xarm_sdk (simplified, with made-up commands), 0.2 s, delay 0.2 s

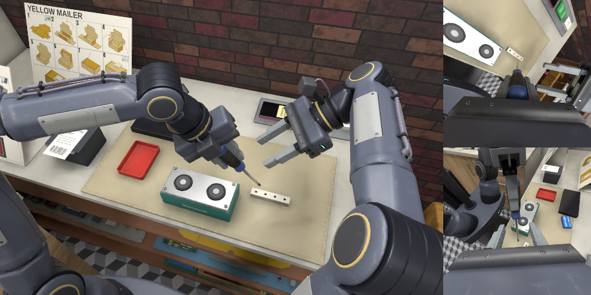R 445 -115 1046, -39 68 -62, 87 50 0, 52. L 403 -50 1043, 23 -40 -88, 50 -73 47, 29. Base. Camera 69 -184 1542, 56 25 -79, 37 -93 -4
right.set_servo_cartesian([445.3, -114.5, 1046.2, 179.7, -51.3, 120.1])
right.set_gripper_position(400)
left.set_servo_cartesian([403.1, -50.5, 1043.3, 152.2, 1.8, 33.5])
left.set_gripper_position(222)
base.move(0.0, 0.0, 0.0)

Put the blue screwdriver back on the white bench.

right.set_servo_cartesian([445.3, -114.6, 1046.1, 179.6, -51.3, 120.2])
left.set_servo_cartesian([408.9, -51.4, 1039.7, 145.3, 0.1, 29.9])
left.set_gripper_position(3)
